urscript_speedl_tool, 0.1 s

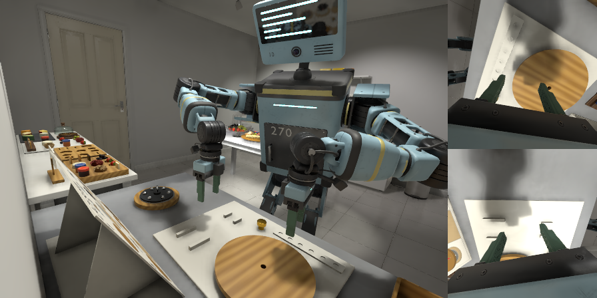R -35 321 649, -1 100 1, 55 0 83, 70. L 205 321 494, 0 100 0, -56 0 -83, 70. Base. Camera 1237, 1 25 97, 100 -5 0

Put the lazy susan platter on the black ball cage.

speedl(in_tool([0.000, 0.000, 0.000, 0.00, 0.00, 0.00]), a=5) # right
rq_move(93) # right
speedl(in_tool([0.000, 0.000, 0.000, 0.00, 0.00, 0.00]), a=5) # left
rq_move(94) # left
set_base([0.015, 0.131, 0.11])
